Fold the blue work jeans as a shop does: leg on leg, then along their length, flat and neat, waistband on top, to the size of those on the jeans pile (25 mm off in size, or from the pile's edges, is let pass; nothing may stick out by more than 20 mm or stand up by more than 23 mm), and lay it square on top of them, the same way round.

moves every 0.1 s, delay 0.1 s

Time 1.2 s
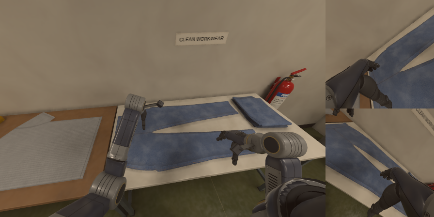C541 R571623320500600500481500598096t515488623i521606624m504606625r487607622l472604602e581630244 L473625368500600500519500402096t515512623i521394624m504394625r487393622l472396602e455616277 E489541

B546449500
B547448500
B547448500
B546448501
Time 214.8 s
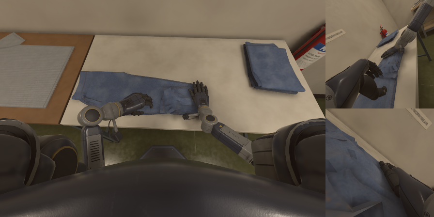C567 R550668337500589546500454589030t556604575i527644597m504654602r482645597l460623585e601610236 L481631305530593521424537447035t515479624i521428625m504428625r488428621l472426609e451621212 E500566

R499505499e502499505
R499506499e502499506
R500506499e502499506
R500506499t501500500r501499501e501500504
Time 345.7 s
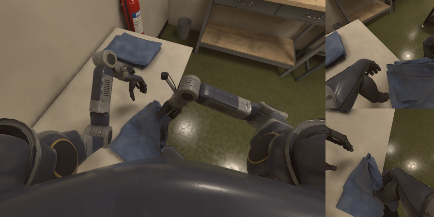C567 R497637299435564458538575555006t520533625i521557627m506553627r487548622l472549610e593603283 L469641330509586449445462426068t515495624i521411625m504412625r488411622l473409609e437622270 E500566

R494498485e497501502 B513494500
R494499485e496501502 B514494500
R494499485e495503501 B514493500
R493498485e494504500 B515493500
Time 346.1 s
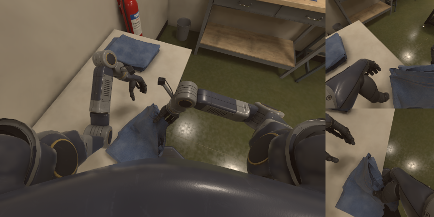C567 R494637293436564458538575555006t520533625i521556627m506553627r487548622l472549610e591604284 L469641330509586449445462426068t515495624i521411625m504412625r488411622l473409609e436622270 E500566

R494499485e494503500 B515493500
R494499484e494503501 B515493500
R493499484 B515493500
R494499485 B515493500
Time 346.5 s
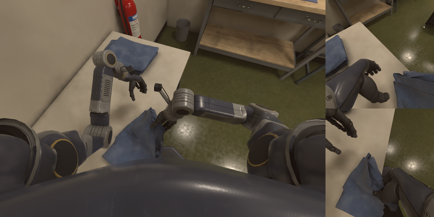C567 R491637286435564458538575555006t520533625i521556627m506553627r487548622l472549610e588606284 L469641330509586449445462426068t515495624i521411625m504412625r488411622l473409609e436622270 E500566

R494499485 B514493500
R494498485 B514494500
R494498485 B514494500
R494499486 B513494500
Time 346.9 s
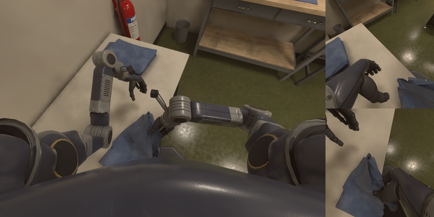C567 R488637280435564458538575555006t520533625i521556627m506553627r487548622l472549610e585608284 L469641330509586449445462426068t515495624i521411625m504412625r488411622l473409609e436622270 E500566

R495499487 B512494500
R496499488 B512495500
R496499488 B511495500
R495499490e493501502 B510495500
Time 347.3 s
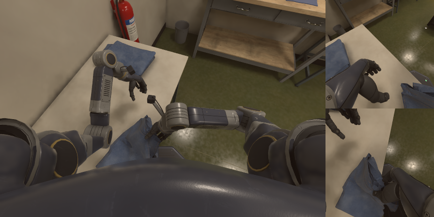C567 R486637274435564458538575555006t520533625i521557627m506553627r487548622l472549610e581610284 L469641330509586449445462426068t515495624i521411625m504412625r488411622l473409609e436622270 E500566

R496498490e494501503 B509496500
R497498492e495501501 B508497500
R497499493e496502500 B507497499
R498499494 B506497500
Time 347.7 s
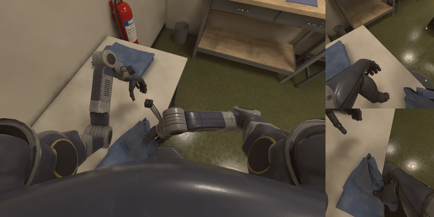C567 R484637270435564458538575555006t520533625i521556627m506553627r487548622l472549610e578611284 L469641330509586449445462426068t515495624i521411625m504412625r488411622l473409609e437622270 E500566

R499499494 B504498500
B503498500
R500499497
R500498498
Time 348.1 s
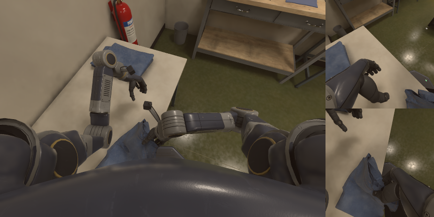C567 R484637269436564458538575555006t520533625i521556627m506553627r487548622l472549610e577612285 L469641330509586449445462426068t515495624i521411625m504412625r488411622l473409609e437622270 E500566

hold
hold
hold
hold
hold
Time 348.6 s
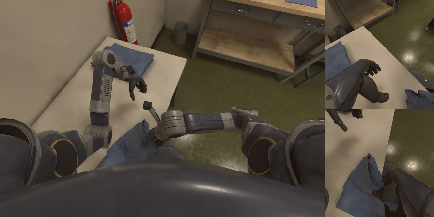C567 R483637269436564458538575555006t520533625i521556627m506553627r487548622l472549610e577612285 L469641330509586449445462426068t515495624i521411625m504412625r488411622l473409609e437622271 E500566

L503500494498503498500t500503500i500497500m500497500r500497500l500497499
L505501489495507495500
L505503488494508494500
L506504489494508495500
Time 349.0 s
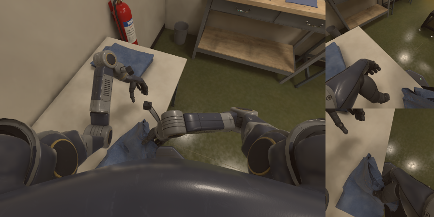C567 R483637269435564458538575555006t520533625i521556627m506553627r487548622l472549610e577612285 L471641327510583444438462432073t515497624i521409625m504409625r488408622l473407608e437622271 E500566

L507504489494508495500
L507504490494508495500
L506505489494508495500
L505505489494508494500
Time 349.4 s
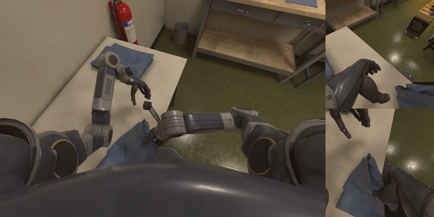C567 R483637269436564458538575555006t520533625i521556627m506553627r487548622l472549610e577612285 L473643323509576436427461444074t515498624i521409625m504409625r488408622l473406608e437622272 E500566

L505505489494508494500
L505505489494508495500
L505505489494508495500
L504505489495508494500
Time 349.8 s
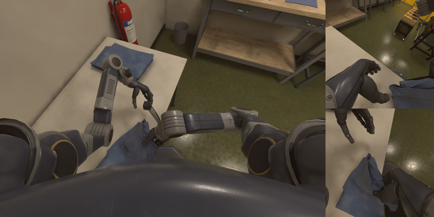C567 R483637269436564458538575555006t520533625i521556627m506553627r487548622l472549610e577612285 L475646317506568427417463459074t515498624i521409625m504409625r488408622l473406608e438621273 E500566

L504505488495508494500e497499502
L504506488494508495500e493498503
L503506488494507495500e492497504
L502506487494507495500e493497503
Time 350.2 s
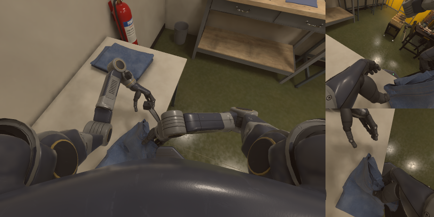C567 R483637269435564458538575555006t520533625i521556627m506553627r487548622l472549610e577612285 L477648312502561421409468473074t515498624i521409625m504409625r488408622l473406608e436621273 E500566

L503506486494507495500e494497502
L503506486495508495500e494497502
L503506485495508495500e494498503
L502506485495507495500e493498503
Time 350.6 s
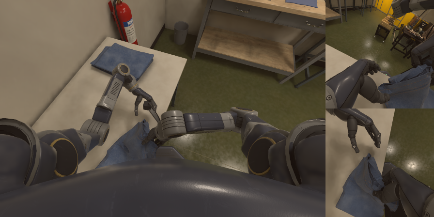C567 R483637269435564458538575555006t520533625i521556627m506553627r487548622l472549610e577612285 L478651307497555417405473485074t515498624i521409625m504409625r488408622l473406608e434620274 E500566

L501506486494507495500e493497504
L500506486494507495500e494496505
L498506486495506496500e494497503
L497505487496505498500e494497501
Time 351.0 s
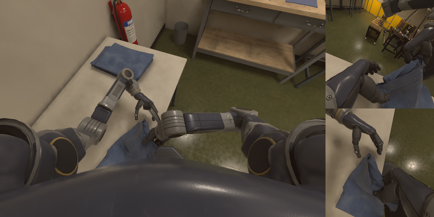C567 R483637269435564458538575555006t520533625i521556627m506553627r487548622l472549610e577612285 L477653300491547412402480499074t515498624i521409625m504409625r488408622l473406608e430619275 E500566

L497503487497504500500e494499499
L497503486498503502500e494500496
L498503486498502502500e495501495
L497503486498502502500e495500495
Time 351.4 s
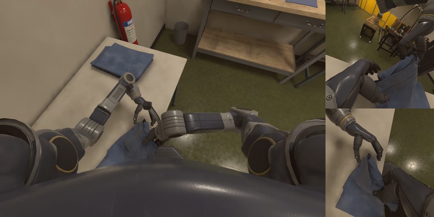C567 R483637269435564458538575555006t520533625i521556627m506553627r487548622l472549610e577612285 L476655294486543411402479504074t515498624i521409625m504409625r488408622l473406608e428619273 E500566

L497503486498502502500e495500495
L497502487498502502500e495500495
L497502487498502502500e495500496
L497502487498503502500e495500496
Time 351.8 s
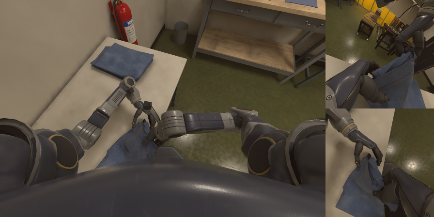C567 R483637269435564458538575555006t520533625i521556627m506553627r487548622l472549610e577612285 L474656289483540410403476508074t515498624i521409625m504409625r488408622l473406608e426619271 E500566

L497503487498503502500e496500496
L497503488498502502500e496500496
L498501492499501502500
hold
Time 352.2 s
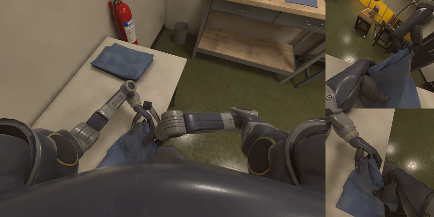C567 R483637269436564458538575555006t520533625i521556627m506553627r487548622l472549610e577612285 L473657284478537410404473512074t515498624i521409625m504409625r488408622l473406608e424619269 E500566

hold
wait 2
L497498501501498502500t500496500i500504500m500504500r500504500l500504501
L494496502502497504500t500493500i500506500m500507500r500507500l500509502
L494495502503496505500t501490500m500503499r500506500l500505501e491497498
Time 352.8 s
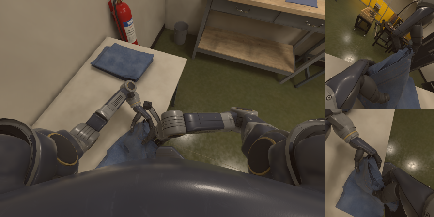C567 R483637269435564458538575555006t520533625i521556627m506553627r487548622l472549610e577612285 L472657285479537410405471510070t515496624i521410625m504410625r488410622l473409608e423619268 E500566

L494494502503496505500t500498500m500502500r500502500l500504500e489496499
L494494501503496506500t500496500i500505500m500505500r500505500l500503500e490496498
L495494500503495506500t500497500i500505500m500505500l500504500e490497497
L495493500503495507500i500505500m500505500e488496497
